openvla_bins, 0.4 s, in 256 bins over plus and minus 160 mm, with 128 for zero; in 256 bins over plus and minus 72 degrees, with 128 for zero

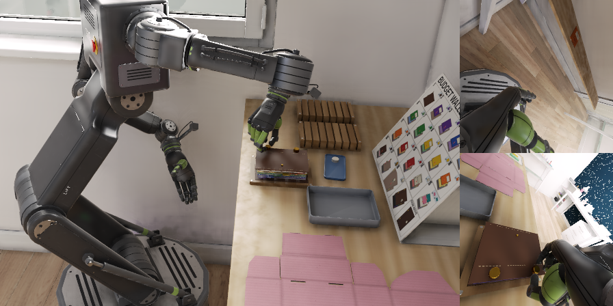R 103 -11 1577, -4 86 52, -58 40 -71, 12, tips 17 28 106, 17 66 108, 7 44 74, -10 41 64, -22 39 58. L -146 106 1794, 1 57 -82, -51 -70 -50, 96, tips 15 12 123, 21 -106 124, 4 -106 125, -13 -107 122, -28 -104 102. Base. Camera 1616, 3 -86 -51

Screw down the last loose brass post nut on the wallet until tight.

128 129 127 131 61 87 31 128 128 128 128 128 128 128 128 128 128 127 130 128 128 129 128 128 128 128 128 128 255 128 128 128 128 128 128 128 128 128 128 128 128 128 128 128 128 128 128
